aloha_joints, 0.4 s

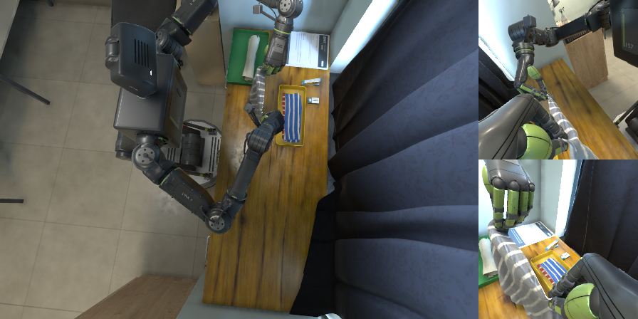R joints 82 37 -61 109 -91 70 -134, 438 -9 1043, -28 39 -88, 83 56 -2, 0, tips 14 41 124, 21 50 126, 3 51 127, -12 47 122, -27 49 109. L joints 117 49 -100 87 147 -83 -46, 418 163 1093, -24 -7 -97, 1 100 -8, 0, tips 13 -39 125, 19 -48 125, 5 -49 125, -13 -47 122, -28 -49 109. Torso joints 355. Base. Camera 367 -360 1922, -2 20 -98, 100 8 0
[2.034, 0.850, -1.746, 1.523, 2.563, -1.454, -0.803, 0.00, 0.013, -0.039, 0.125, 0.019, -0.048, 0.125, 0.005, -0.049, 0.125, -0.013, -0.047, 0.122, -0.028, -0.049, 0.109, 1.433, 0.654, -1.067, 1.899, -1.586, 1.222, -2.337, 0.00, 0.014, 0.041, 0.124, 0.021, 0.050, 0.126, 0.003, 0.051, 0.127, -0.012, 0.047, 0.122, -0.027, 0.049, 0.109, 0.355, 0.000, 0.000, 0.000]

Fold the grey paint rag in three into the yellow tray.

[1.931, 0.852, -1.710, 1.491, 2.583, -1.415, -0.625, 0.00, 0.018, -0.065, 0.115, 0.019, -0.037, 0.120, 0.005, -0.043, 0.122, -0.013, -0.047, 0.122, -0.028, -0.049, 0.109, 1.569, 0.623, -1.115, 1.927, -1.661, 1.368, -2.297, 0.00, 0.017, 0.063, 0.114, 0.020, 0.036, 0.119, 0.005, 0.043, 0.122, -0.012, 0.048, 0.122, -0.027, 0.049, 0.109, 0.355, 0.000, 0.000, 0.000]
